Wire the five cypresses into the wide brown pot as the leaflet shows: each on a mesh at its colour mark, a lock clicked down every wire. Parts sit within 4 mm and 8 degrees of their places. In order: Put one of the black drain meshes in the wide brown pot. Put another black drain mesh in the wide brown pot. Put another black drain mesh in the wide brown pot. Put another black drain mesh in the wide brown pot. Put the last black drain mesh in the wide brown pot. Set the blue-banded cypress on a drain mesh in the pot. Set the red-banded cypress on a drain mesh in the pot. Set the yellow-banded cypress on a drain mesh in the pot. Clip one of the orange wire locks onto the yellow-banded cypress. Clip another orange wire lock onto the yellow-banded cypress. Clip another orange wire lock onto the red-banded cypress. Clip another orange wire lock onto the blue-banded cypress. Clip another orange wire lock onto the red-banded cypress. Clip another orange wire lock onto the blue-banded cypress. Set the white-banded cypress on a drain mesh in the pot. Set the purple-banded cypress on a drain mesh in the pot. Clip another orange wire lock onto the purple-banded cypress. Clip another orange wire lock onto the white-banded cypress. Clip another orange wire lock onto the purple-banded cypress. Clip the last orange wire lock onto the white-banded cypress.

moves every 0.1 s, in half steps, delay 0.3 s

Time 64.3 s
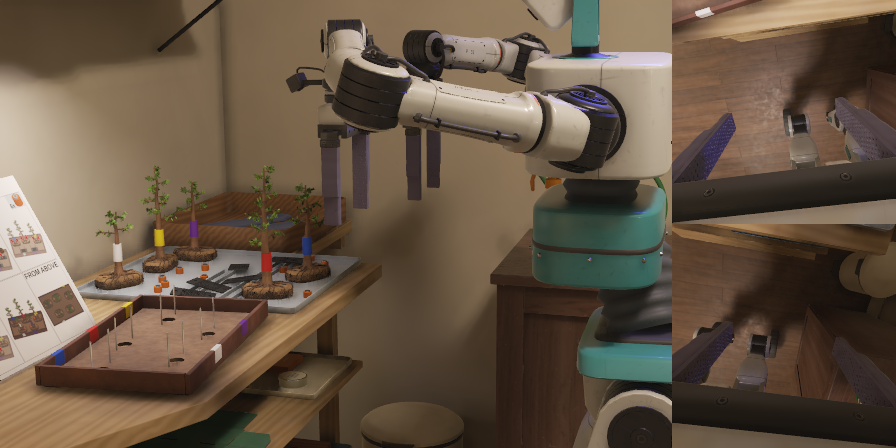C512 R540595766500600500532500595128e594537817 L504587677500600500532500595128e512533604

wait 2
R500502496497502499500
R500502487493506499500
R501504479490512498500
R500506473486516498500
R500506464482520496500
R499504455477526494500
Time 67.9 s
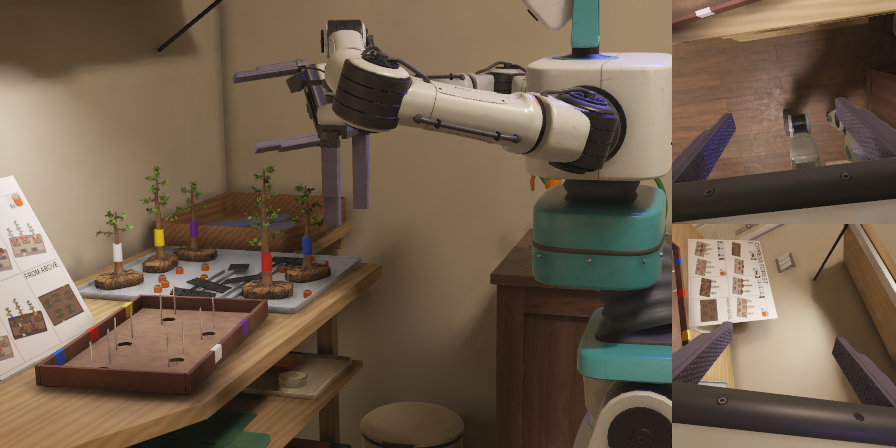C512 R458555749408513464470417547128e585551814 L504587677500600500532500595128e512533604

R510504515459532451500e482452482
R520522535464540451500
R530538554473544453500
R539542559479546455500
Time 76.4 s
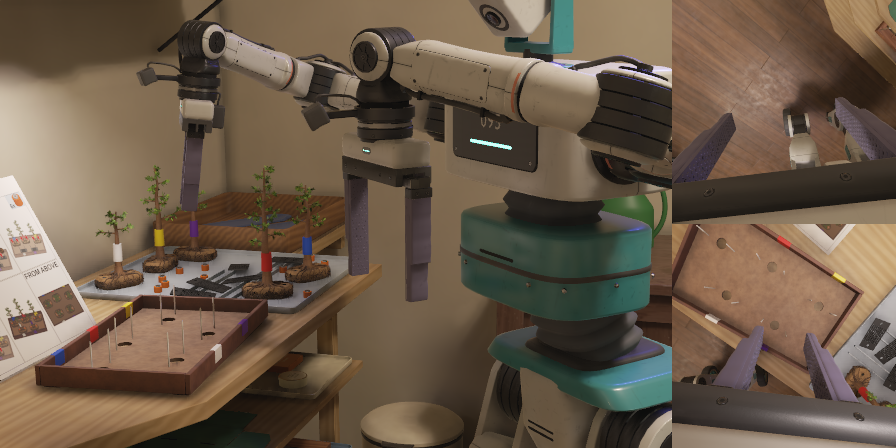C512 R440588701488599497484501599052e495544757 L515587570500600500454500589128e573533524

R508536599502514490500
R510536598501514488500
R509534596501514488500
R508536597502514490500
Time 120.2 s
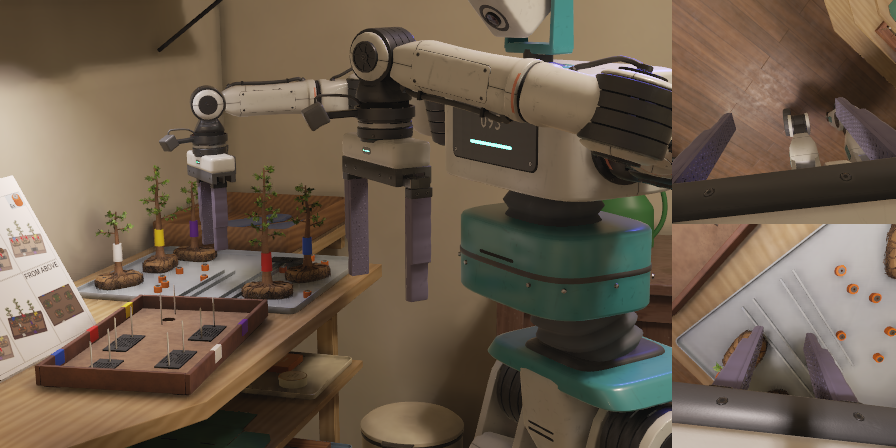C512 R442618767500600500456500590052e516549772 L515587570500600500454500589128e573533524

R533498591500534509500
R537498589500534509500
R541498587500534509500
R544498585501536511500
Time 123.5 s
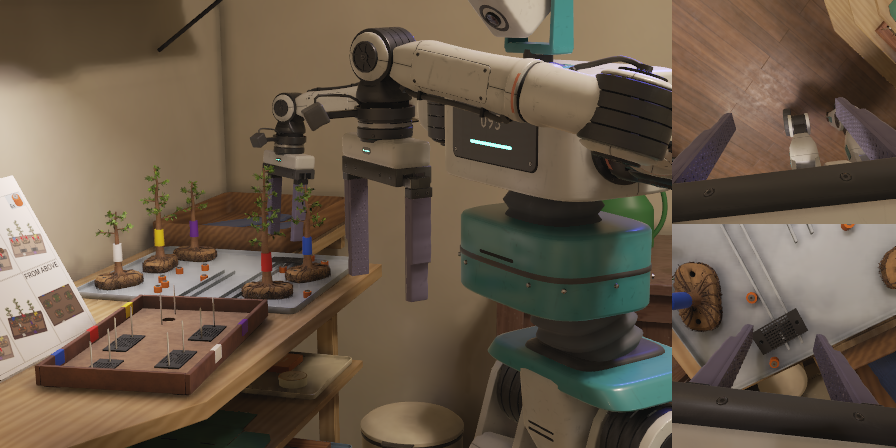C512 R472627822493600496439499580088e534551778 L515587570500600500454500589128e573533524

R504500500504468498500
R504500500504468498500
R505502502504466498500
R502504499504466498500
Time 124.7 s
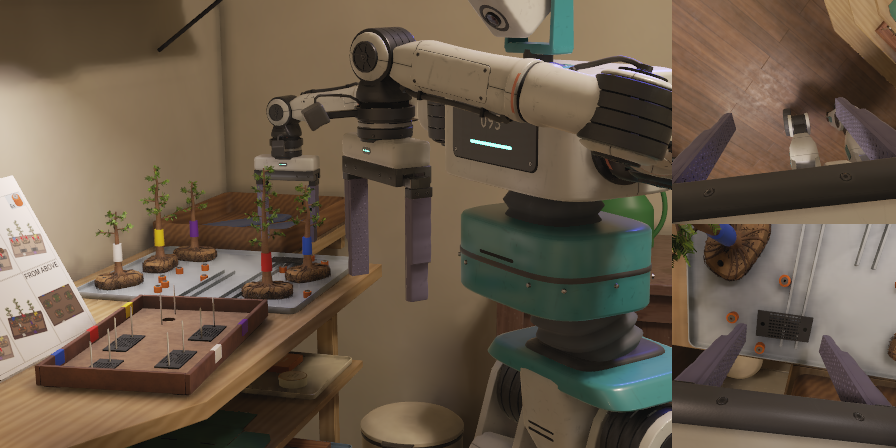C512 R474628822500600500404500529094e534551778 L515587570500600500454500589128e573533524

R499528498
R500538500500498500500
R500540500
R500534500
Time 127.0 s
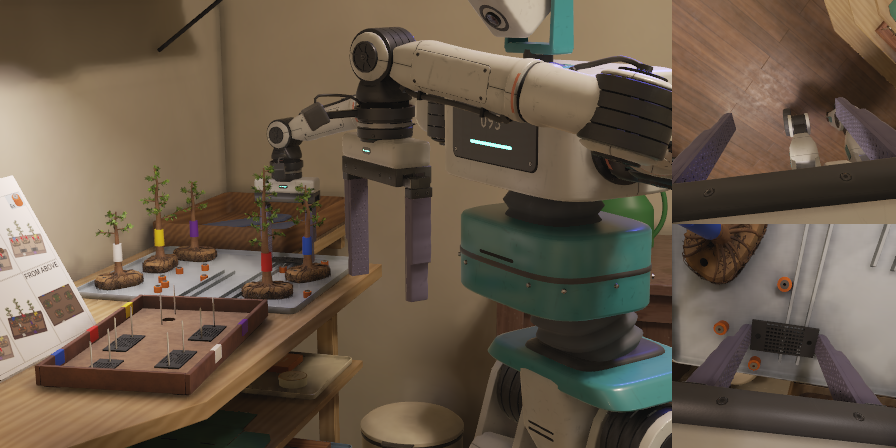C512 R473640821500600500404500528081e531553777 L515587570500600500454500589128e573533524

R434464442499526498500
R435478439499532498500
R437486438500536500500
R437490436498536501500
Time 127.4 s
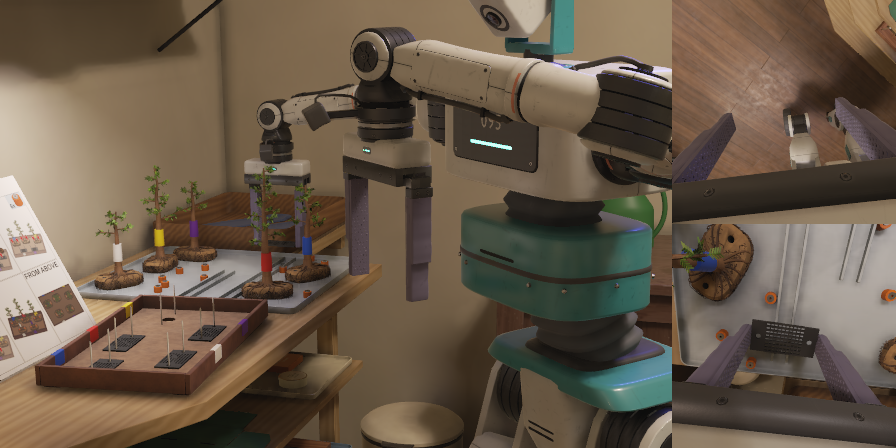C512 R467628815499600500406499535081e531550777 L515587570500600500454500589128e573533524

R440490432498534501500
R442490431500536500500
R446492431500536500500
R451492426500536500500
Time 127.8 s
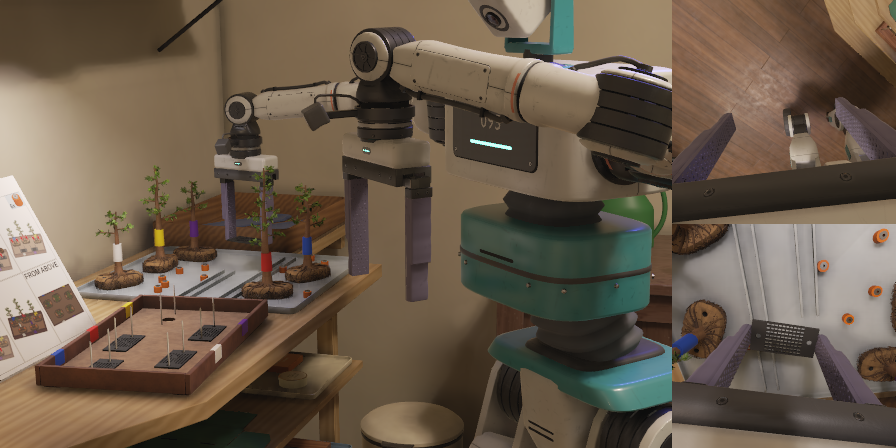C512 R452624802500600500419500559081e522550774 L515587570500600500454500589128e573533524

R453490423500536500500
R455490422500536500500
R459490420498536501500
R465490419498534501500
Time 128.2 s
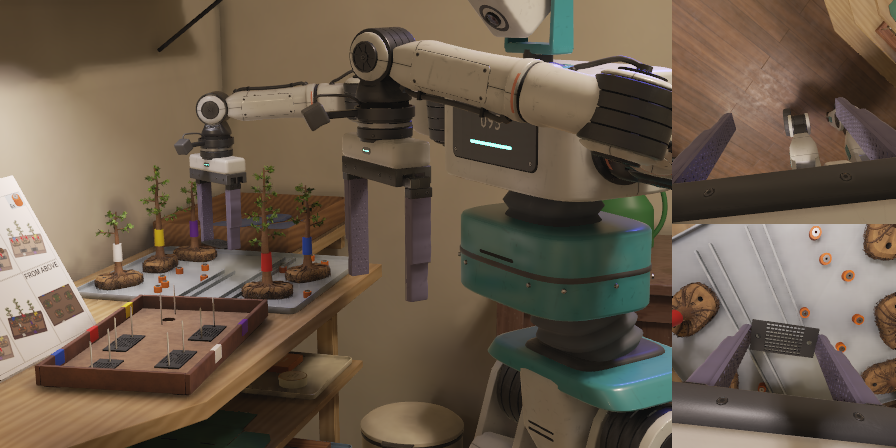C512 R440622786500600500438500578081e514550771 L515587570500600500454500589128e573533524

R468490417500534500500
R472490415500536500500
R476490414497536499500
R482490413497536499500
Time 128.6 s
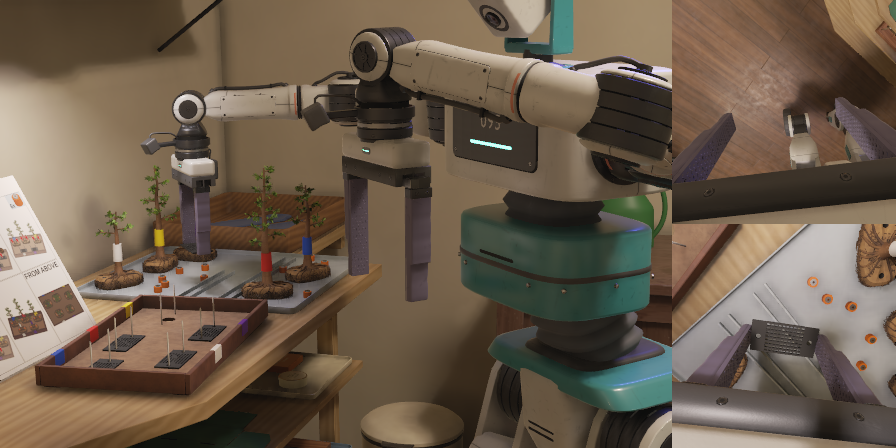C512 R431620768500600500461500592081e506551767 L515587570500600500454500589128e573533524

R488490412500536500500e476492479 Le502500499
R493492412500536500500
R495492408498536501500
R501500407499534498500
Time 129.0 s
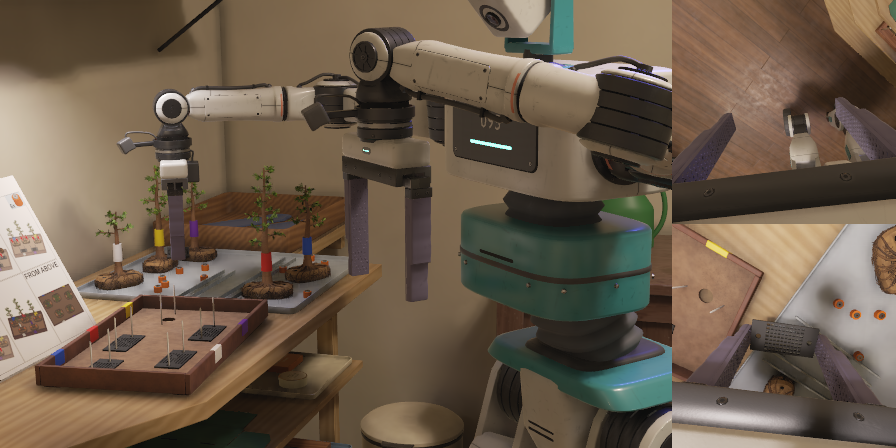C512 R426618748500600500488500599081e500552762 L515587570500600500454500589128e573533524

R504512412499524498500
R505526423500514500500
R503534453498506501500
R501534484498502501500
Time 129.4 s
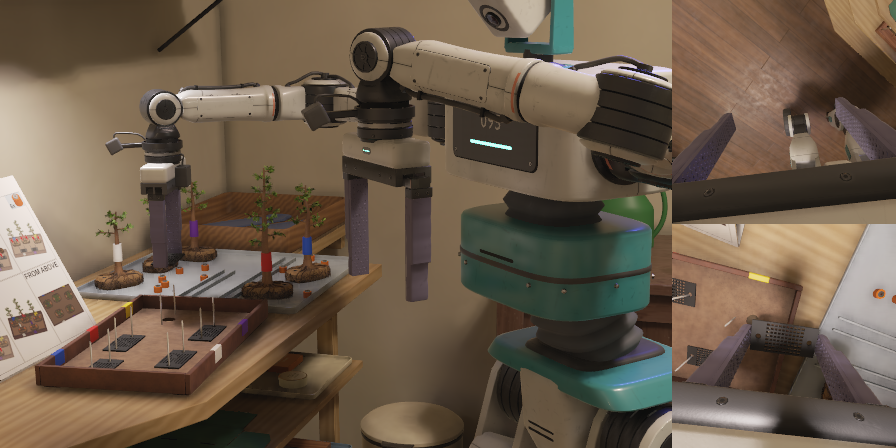C512 R425617728500600500515500599081e494551757 L515587570500600500454500589128e573533524

R502520499
R501506502
hold
hold
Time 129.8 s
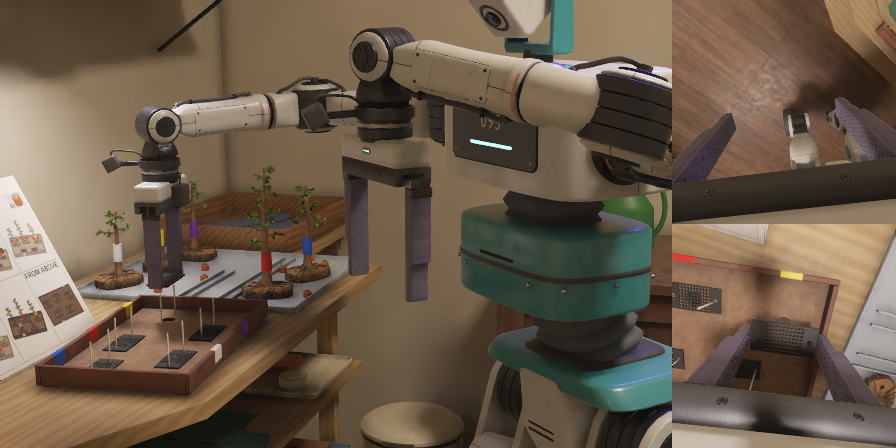C512 R426623717500600500522500598081e491552754 L515587570500600500454500589128e573533524

R500502500
R501508497
R501516497
R500524500
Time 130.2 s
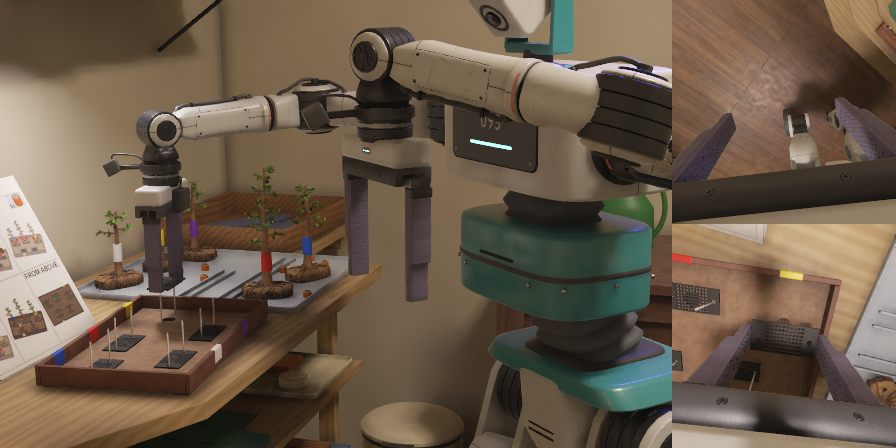C512 R426624717500600500522500598081e491552754 L515587570500600500454500589128e573533524

R501534502
R500542500
R500544500
R500542500
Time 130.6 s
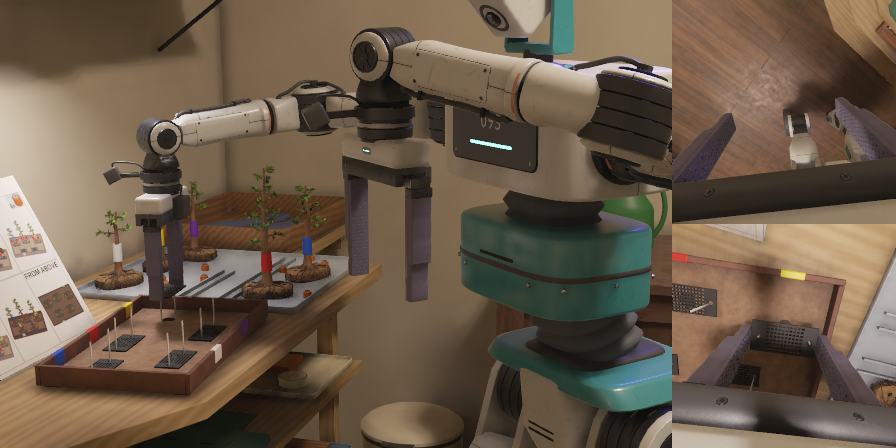C512 R426628717500600500521500598081e491553754 L515587570500600500454500589128e573533524

R500530500
R500516500
R500506500
hold
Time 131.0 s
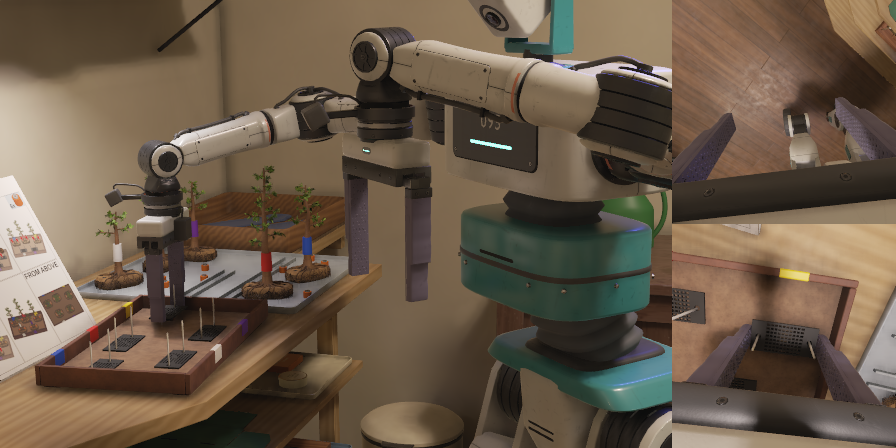C512 R426638717500600500522500598081e491556753 L515587570500600500454500589128e573533524

hold
R500500500500500500510
R500500500500500500508
hold
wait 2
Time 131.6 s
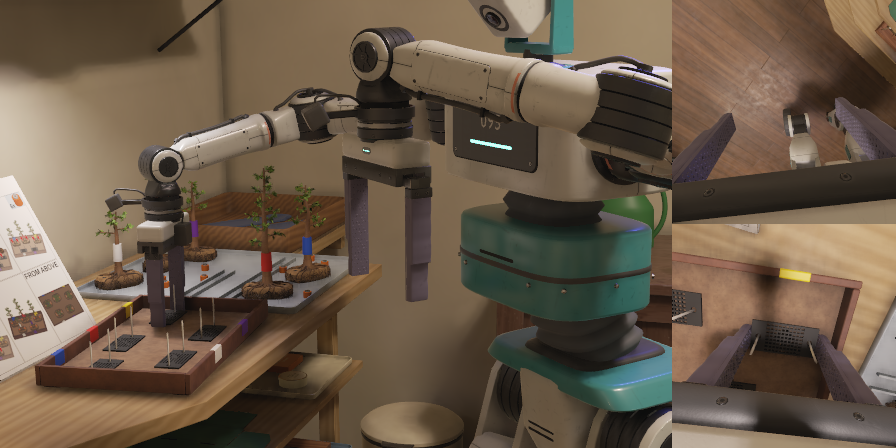C512 R426639717500600500521500598081e490556753 L515587570500600500454500589128e573533524

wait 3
R500474500e502486504
R502444504501498502460
R510420511502496504460
R515408521501494506460
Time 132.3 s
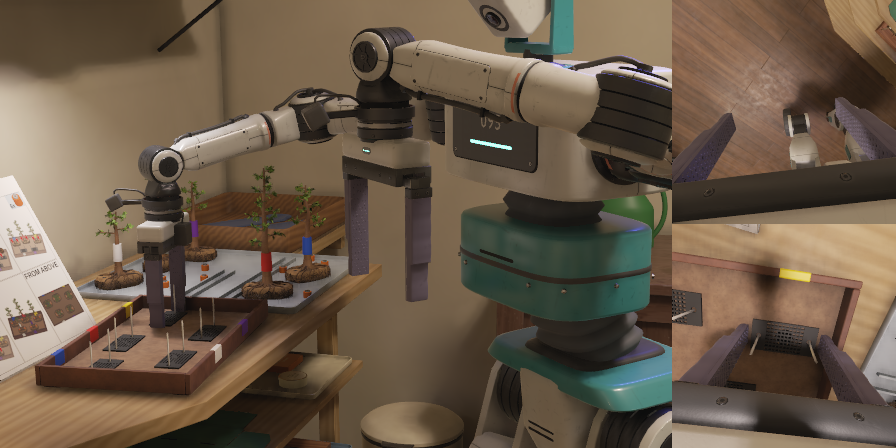C512 R426639717500600500521500598089e490556753 L515587570500600500454500589128e573533524

R521406532501488511500
R529410539503484514460
R534412543503482519473
R536416549501480520500
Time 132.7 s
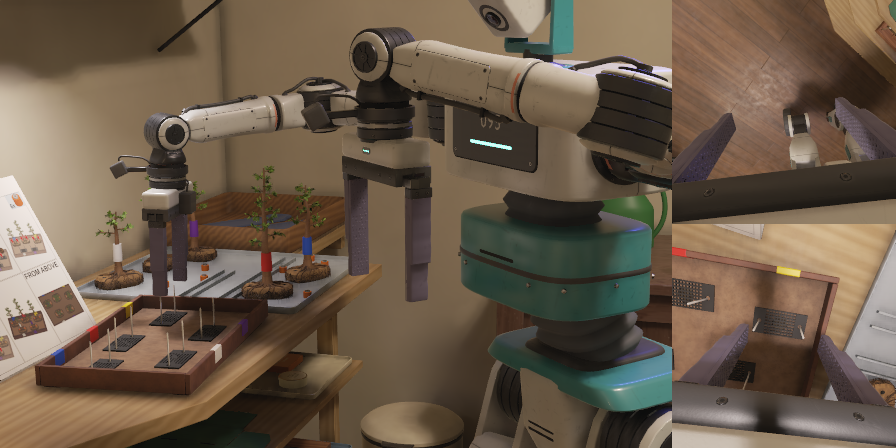C512 R427623719496600500519500598081e495552757 L515587570500600500454500589128e573533524

R538420552500480518500
R540426556500480518500
R544430558500482518500e580514533
R549434560498482519500e581524526
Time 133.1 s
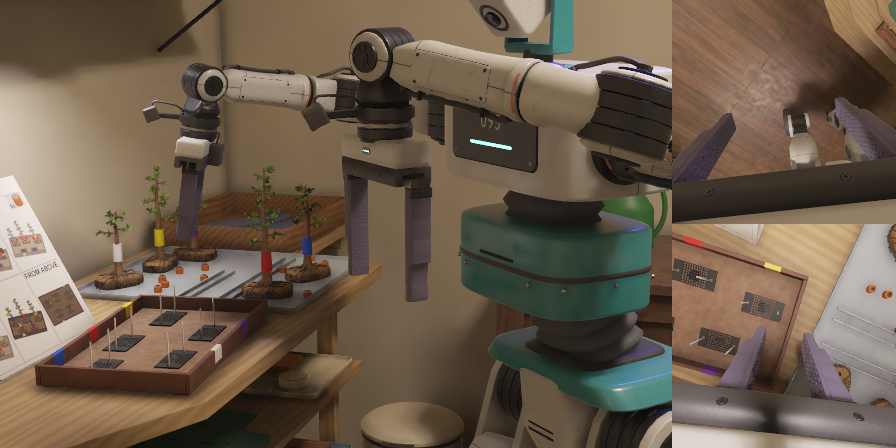C512 R435603729482598500505500600035e509550768 L515587570500600500454500589128e573533524

R551442564498480519500e583530520
R553452567498480519500
R558464569496480518500
R560472573496480518500
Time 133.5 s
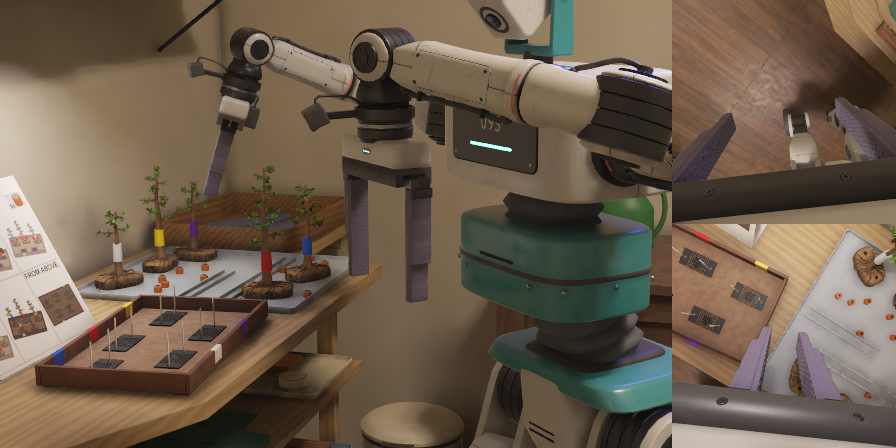C512 R445587742467594496490500599033e528553776 L515587570500600500454500589128e573534524

R562484576496482518500
R564494575496482518500e577550487
R563506573493480517500
R561518574493480517500
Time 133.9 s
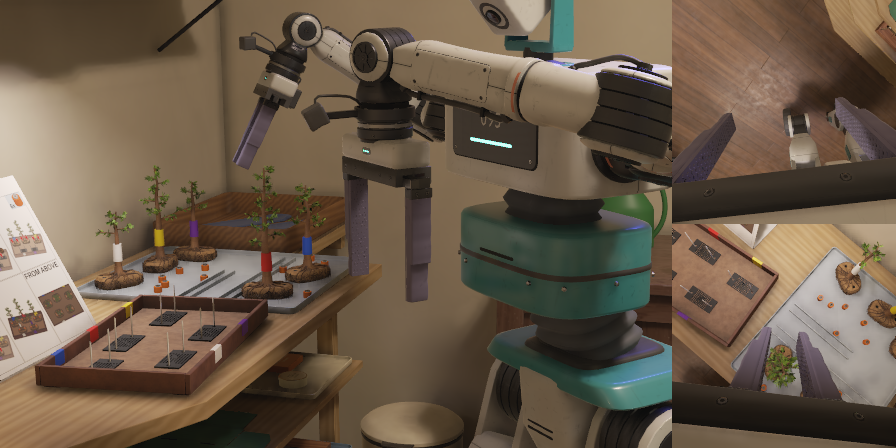C512 R457578758455588488474500597033e549561778 L515587570500600500454500589128e573533524

R560530573493480517500
R560540568493480517500
R555548564491480518500e524544476
R552556561491480518500
